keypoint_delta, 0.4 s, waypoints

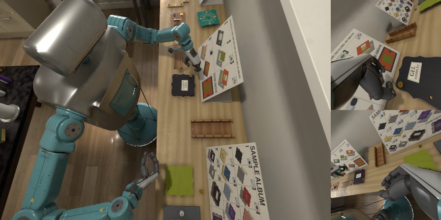R -114 656 16, -14 33 93, 76 64 -11, 13, tips 15 33 125, 21 61 126, 4 61 126. L 110 776 521, 0 100 0, -76 0 65, 19, tips 17 -23 107, 17 -71 107, 6 -43 74. Base. Camera 1718, -6 95 32, 100 6 0

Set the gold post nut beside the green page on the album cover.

R500500500500500500500501500t500499500i500501500m500500500 L500500500504500497497500503t499499500i500500500m500500500 B502497478
